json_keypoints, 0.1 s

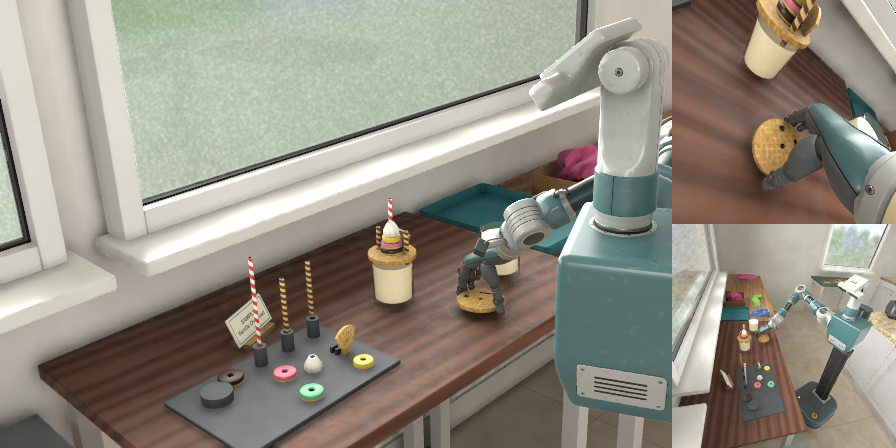R 358 -479 28, 0 -1 -100, 87 -50 1, 96, tips 15 -9 124, 20 103 125, 4 104 125, -12 100 122, -28 100 105. Base. Camera -36 1010 816, 40 -84 -37, -91 -41 -6
{"arm": {"points": [357.5, -478.6, 147.5, 307.9, -450.4, 27.1, 408.2, -508.5, 28.0], "thumb": [15.3, -8.5, 124.0], "index": [20.5, 103.0, 125.0], "middle": [4.3, 104.0, 125.2], "ring": [-12.1, 100.2, 121.5], "little": [-28.3, 99.5, 104.6]}, "base": [0.0, 0.0, 0.000]}

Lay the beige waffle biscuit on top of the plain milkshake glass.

{"arm": {"points": [357.7, -480.7, 155.9, 309.2, -453.1, 35.4, 407.4, -510.0, 36.4], "thumb": [15.3, -5.7, 124.8], "index": [20.6, 105.1, 124.0], "middle": [3.8, 104.1, 125.2], "ring": [-12.1, 100.3, 121.5]}}
